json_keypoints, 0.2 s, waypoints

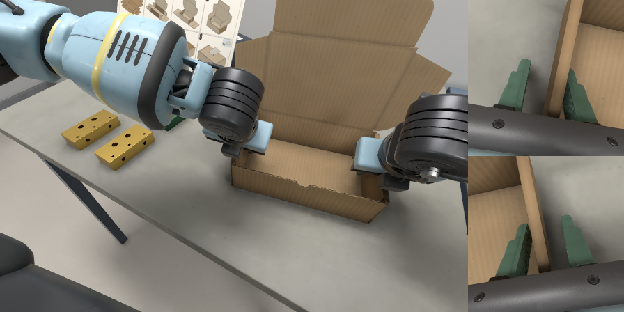R 563 -140 36, 52 -8 -85, 1 -100 9, 34. L 550 125 35, 53 9 -85, 2 -100 -9, 34. Base. Head 19 47. Camera 213 26 378, 64 22 -73, 32 -95 0
{"right": {"points": [500.6, -131.1, 138.1, 562.7, -113.4, 33.4, 562.9, -167.1, 38.4]}, "left": {"points": [487.1, 114.8, 136.4, 550.7, 98.0, 32.4, 549.7, 152.1, 37.3]}, "base": [0.0, 0.0, 0.000], "head": [0.331, 0.820]}

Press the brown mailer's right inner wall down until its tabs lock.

{"right": {"points": [498.1, -130.8, 137.8, 562.2, -113.1, 34.3, 562.4, -166.8, 39.3]}, "left": {"points": [487.1, 113.7, 136.2, 551.3, 97.3, 32.5, 550.2, 151.3, 37.5]}, "base": [-0.2, -0.2, 0.000], "head": [0.314, 0.819]}
